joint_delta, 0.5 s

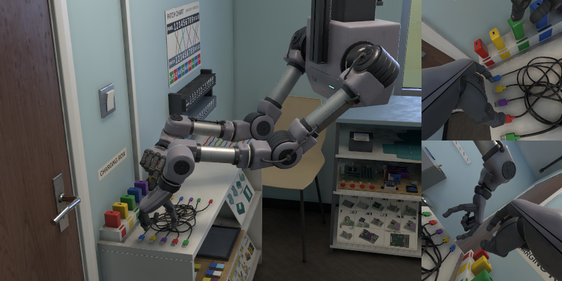R joints 32 -10 71 67 -61 -91, 667 31 136, 53 55 -64, 8 72 69, 6, tips 21 28 125, 22 65 125, 5 34 76, -11 32 67, -26 33 61. L joints 41 -10 57 -2 -71 -11, 668 159 49, -15 3 -99, -95 27 15, 47, tips 15 -4 123, 24 -88 124, 5 -44 75, -11 -40 67, -27 -37 60. Torso joints 457. Base. Camera 841 1479 785, -23 -91 -34, -97 25 -3

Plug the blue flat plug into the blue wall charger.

R500500500500500500501t500500500i500500500m500500500r500499501l500500500 L498502479504523494499t500500500i500499501m500500500r500501500l500499500 B500500500
